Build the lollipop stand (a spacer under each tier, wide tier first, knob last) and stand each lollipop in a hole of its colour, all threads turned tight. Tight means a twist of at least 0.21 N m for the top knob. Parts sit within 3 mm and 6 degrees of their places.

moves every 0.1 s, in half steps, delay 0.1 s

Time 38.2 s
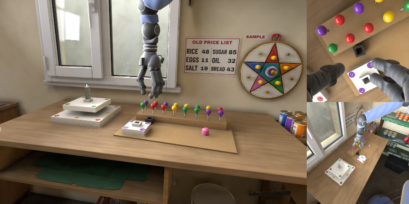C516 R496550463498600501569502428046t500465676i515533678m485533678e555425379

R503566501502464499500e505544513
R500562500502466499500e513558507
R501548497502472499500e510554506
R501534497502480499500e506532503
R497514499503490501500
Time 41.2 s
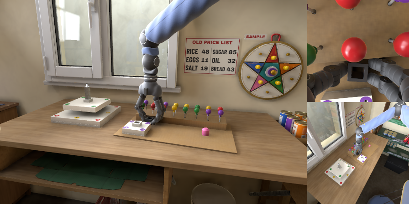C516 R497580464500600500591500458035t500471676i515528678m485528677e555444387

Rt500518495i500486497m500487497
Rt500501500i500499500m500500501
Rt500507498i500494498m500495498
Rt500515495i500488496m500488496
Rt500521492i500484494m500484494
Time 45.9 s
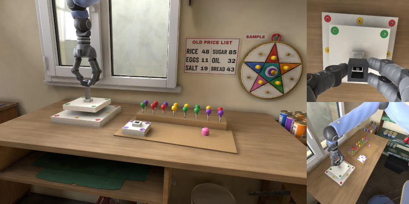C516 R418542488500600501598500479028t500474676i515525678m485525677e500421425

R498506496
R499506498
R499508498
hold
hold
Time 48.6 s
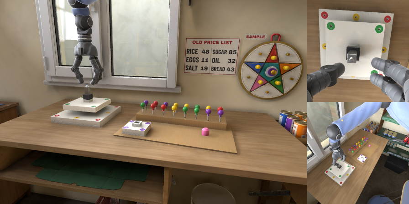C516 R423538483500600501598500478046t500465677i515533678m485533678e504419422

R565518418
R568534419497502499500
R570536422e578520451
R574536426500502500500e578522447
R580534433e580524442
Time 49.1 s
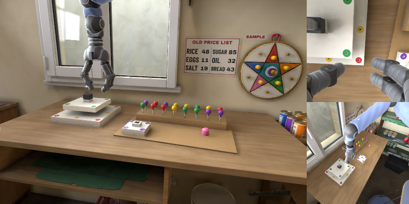C516 R441545462500600501597500477046t500465677i515533678m485534678e525421410

R589534441497502499500
R594534450497502499500
R597534457
R597532462e571526428
R596534467499502498500
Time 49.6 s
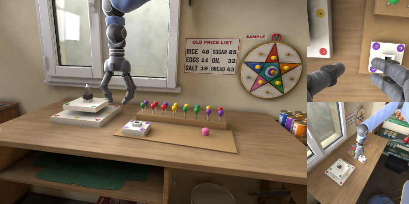C516 R466554448500600500597500476046t500465677i515533678m485534678e546428392

R589536471
R565538477500502500500
R537534485
R513520495
hold
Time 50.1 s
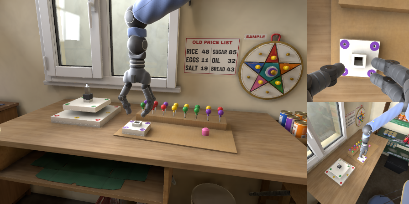C516 R484564442499600500597501474046t500465676i515533678m485534678e559435378

hold
R498496496
R498500496
R498514496
R497528499e497516511
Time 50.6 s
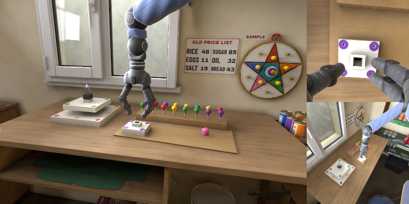C516 R484565442500600500597500474046t500465676i515533678m485534678e559436378

R497536499e498518510
R497536499
R498532496
R498522496
R498510496
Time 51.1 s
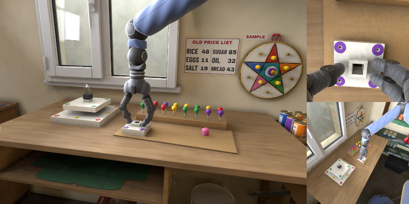C516 R484575442500600500597500474046t500465676i515533678m485534678e558440381

R496504497500502500500
hold
Rm500500501
R498502496
R498498496i500500501
R498494496t500503501i500497501m500496501
Rt500511500i500489500m500489500
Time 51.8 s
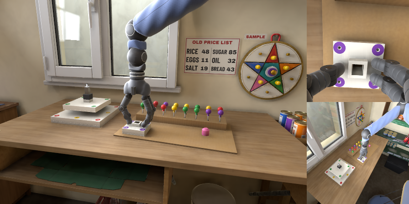C516 R484575442500600500596500474045t500465676i515533678m485533678e558441381

Rt500508498i500494498m500494498
Rt500516495i500487496m500487496
R497496499t500521492i500484495m500484495
Rt500519493i500485496
hold
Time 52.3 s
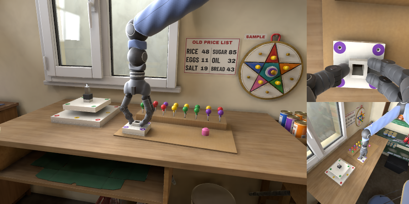C516 R484575442500600500596500474028t500474675i515525677m485525677e558441381

Rm500485495
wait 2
R497476499
R494452501
R481428510500498500500e489464501
R464416522e478452514
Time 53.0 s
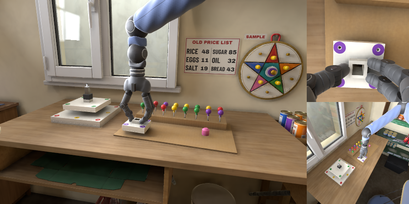C516 R484570442500600500596500474028t500474675i515525677m485525677e559439380

R446416535e463454533
R435426544499498498500e455460547
R426436548e449462552
R421440551500498500500e442466556
R418446555e438472558
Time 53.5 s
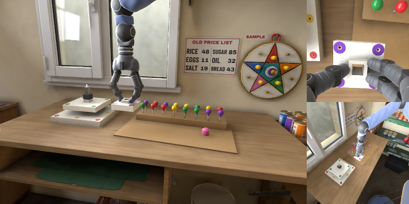C516 R470551452500600500597500475028t500474675i515525677m485525677e548426389

R417450553500498500500e435474557
R417454553e434478555
R416454554e431476553
R416456556501498502500
R416456556
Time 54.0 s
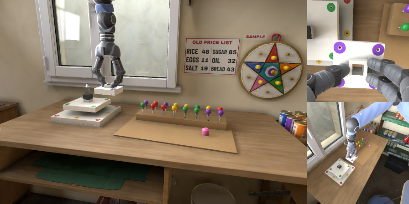C516 R449538467500600499597500476028t500474675i515525677m485525677e529418405

R416458554502498499500
R412462556502498499500e408464544
R412472556e401456539
R419484552e412476538
R444506535503498501500
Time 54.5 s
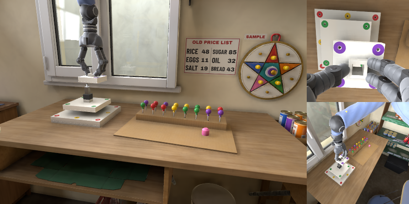C516 R426529482500600499598500478028t500474675i515525677m485525677e506409417

R470522520
R490518507
hold
R497496495500500500500
R495496496
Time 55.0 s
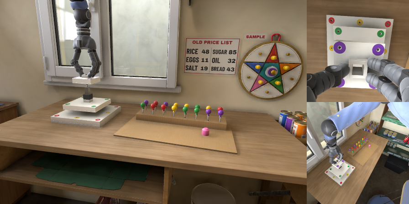C516 R418532488500600500598500479028t500474675i515525677m485525677e498411422

hold
hold
hold
R499498498
R499502498
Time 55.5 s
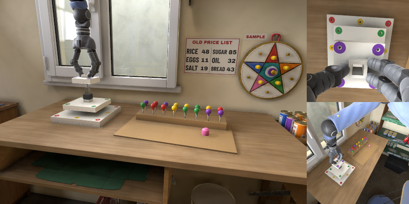C516 R418532488500600500598500479028t500474675i515525677m485525677e498411422

R499504498
R499504498499500498500
R499504498
R498504496
R498506496
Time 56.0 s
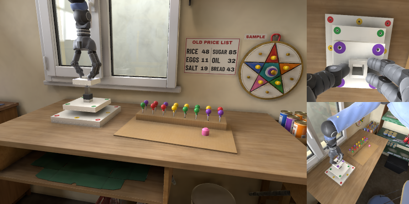C516 R419533488501600499598499479028t500474675i515525677m485525677e497412423

R498506496
R497506499
R497506499
R496508497
R496508497
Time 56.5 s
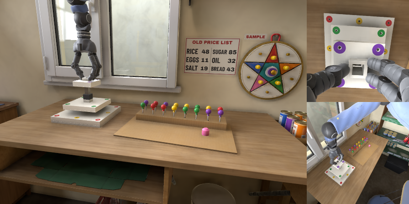C516 R419536488501600499598499479028t500474675i515525677m485525677e497413423

R499506498
R499506498
R498506496
R498508496
R497506499
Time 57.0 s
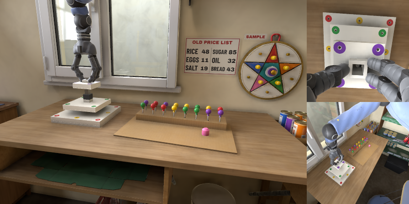C516 R419538488501600499598499479028t500474675i515525677m485525677e498415424

hold
hold
hold
R499516498t500518494i500485495
R499532498
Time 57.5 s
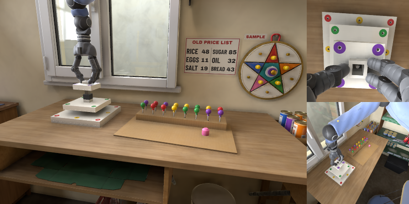C516 R419539488501600499598499479028t500474675i515525677m485525677e497415424

R499534498
R499524498t500514496i500489497m500489497
R499512498t500505498i500496499m500496499
Rt500499500i500501500m500501500
Rt500498500i500502500m500502500
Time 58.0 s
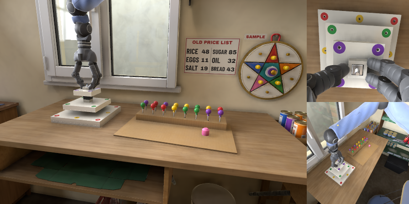C516 R419546488501600499598499479029t500473676i515525677m485525677e498420426

R497500499t500498500i500503500m500503500
hold
Ri500502500m500502500
Rt500499500i500502500
R496494497
R496476497t500499500i500502500
R503456496i500501500
R527446488t500499500m500501500e522466477
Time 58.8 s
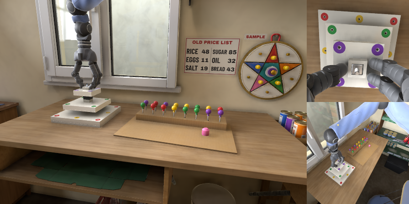C516 R419545488501600499598499479036t500470676i515529677m485528677e498419425

R555450475i500501501
R580470467t500499501m500502501
R593494462t500499501
R597510462
R596516463t500499500e577510452
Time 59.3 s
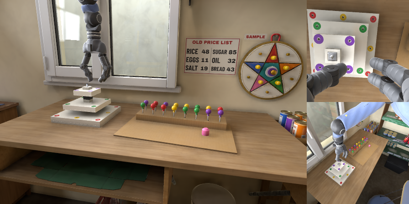C516 R435536482500600500598499479039t500469676i515530678m485530678e512413415

R595520461e573510450
R594520459e572514448
R596520460500502500500e572522448
R596520463e570520444
R595522461e566520445
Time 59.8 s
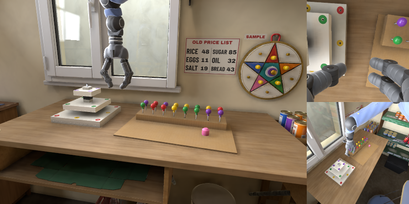C516 R461542472500600500598500478040t500468676i515530678m485530678e533415401

R595524461e563522444
R595522461e561522440
R595522461e558526439
R596522460e558526435
R595522461e555530437
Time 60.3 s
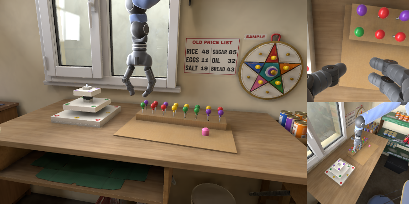C516 R488549461500600500598500478040t500468676i515530678m485530678e550420384

R595522461e563552430
R595520461e560556430
R596522460499502498500e551544430
R596522463e541530433
R595522461e538528432
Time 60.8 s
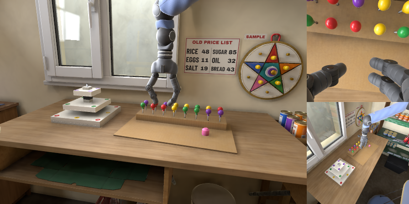C516 R514555451499600500597500478040t500468676i515530678m485530678e565431364

R595520461e535526434
R595524461e531526436
R593526462502502499500
R591528463e530552437
R585530464e524550447
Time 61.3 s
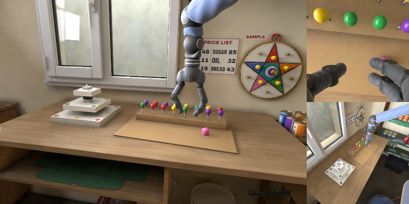C516 R540563441499600500597501477040t500468676i515530678m485530678e574438346

R562530472e515536465
R536524483
R516512492
hold
hold
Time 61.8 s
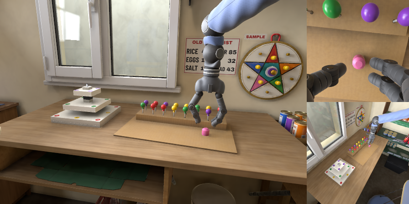C516 R555570435499600500597501476040t500468676i515530678m485530678e578446337

hold
R495510498
R493524499
R495534498e499524514
R497534499e503534505
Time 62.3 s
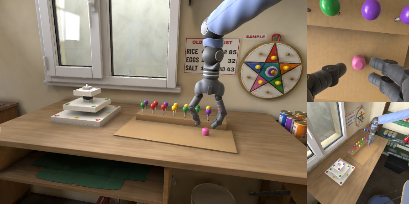C516 R555573435500600500597500476040t500468676i515530678m485530678e578447337

R498530496e501528506
R496520497e499516507
R497508499e501510502
hold
hold
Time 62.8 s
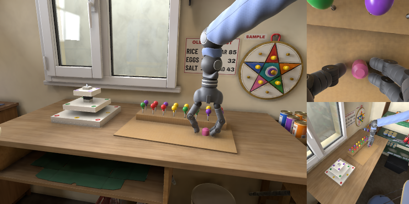C516 R554580435500600500597500476040t500468676i515530678m485530678e579452339

Rt500504500i500496500m500495500
Rt500512500i500488500m500487500
Ri500488500
Rt500502499i500498499m500498499
Rt500508497i500494497m500494497
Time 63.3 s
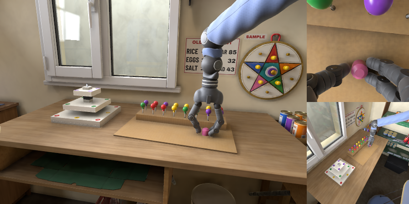C516 R554580435500600500597500476023t500477677i515522678m485521679e579452338

Rt500515494i500489496m500489496
Rt500520493i500484495m500484495
Rt500518493m500485495
Rt500518493i500485495m500485495
hold
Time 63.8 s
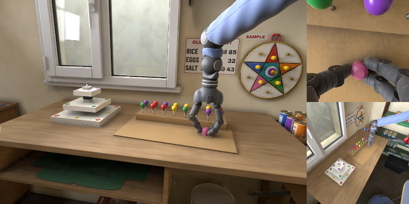C516 R554580435500600500597500476018t500479675i515520677m485519677e579452338

hold
R493478499500498500500
R484458504500496500500
R457448514499490498500
R429452524499484498500
R411456534500480500500e480474556
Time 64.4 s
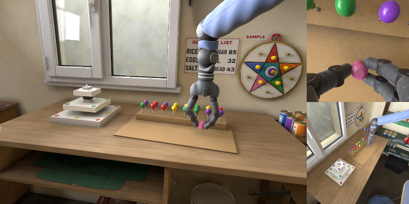C516 R549573437500600500598500482018t500479675i515520677m485519677e578450339

R405460535498480501500e477472562
R402464534498480501500e474476566
R402466534500480500500e473478564
R402468534501480502500e468476567
R401468535501480502500e466480568
